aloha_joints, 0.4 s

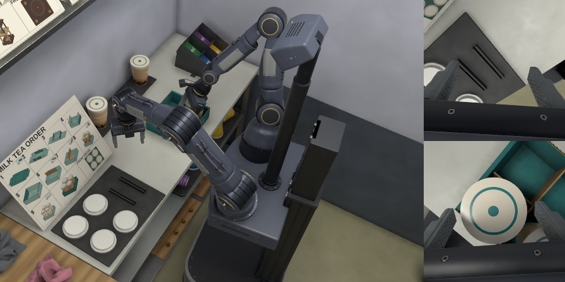R joints -13 14 -11 132 -7 15 -31, 393 -156 141, 34 26 -90, 61 -79 0, 101. L joints -16 36 1 86 -22 66 -26, 506 116 197, 0 0 -100, -79 -61 0, 87. Torso joints 523. Base. Camera -65 1069 1564, 16 -61 -77, -93 -36 9
[-0.279, 0.627, 0.010, 1.501, -0.376, 1.147, -0.450, 0.80, -0.230, 0.247, -0.199, 2.303, -0.131, 0.256, -0.548, 0.92, 0.523, 0.000, 0.000, 0.000]

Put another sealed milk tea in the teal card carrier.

[-0.278, 0.629, 0.010, 1.499, -0.376, 1.147, -0.451, 0.80, -0.159, 0.242, -0.243, 2.100, -0.020, 0.443, -0.713, 0.96, 0.523, 0.000, 0.000, 0.000]
